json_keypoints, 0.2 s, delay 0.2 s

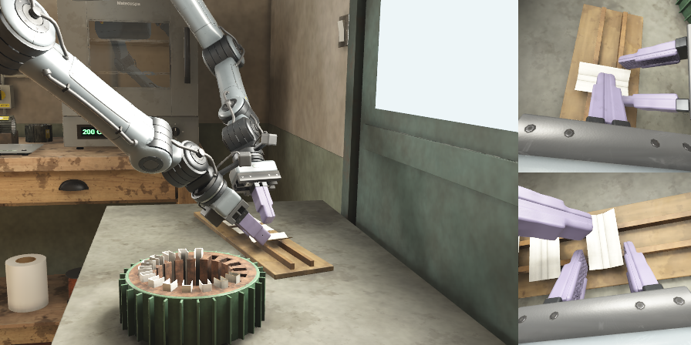R 435 -40 42, 51 49 -70, 69 -72 0, 48. L 445 0 68, 49 -51 -71, -73 -69 0, 0. Base. Camera 785 -1033 353, -32 93 -18, 94 33 1
{"right": {"points": [373.4, -98.8, 126.3, 411.4, -15.3, 41.9, 458.3, -64.5, 41.7]}, "left": {"points": [387.0, 62.0, 153.1, 438.1, -6.4, 68.2, 452.6, 7.3, 68.2]}, "base": [0.0, 0.0, 0.000]}

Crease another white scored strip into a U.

{"right": {"points": [373.3, -98.8, 120.3, 411.3, -15.2, 35.8, 458.2, -64.4, 35.6]}, "left": {"points": [386.8, 62.0, 153.0, 437.9, -6.4, 68.1, 452.4, 7.3, 68.1]}}
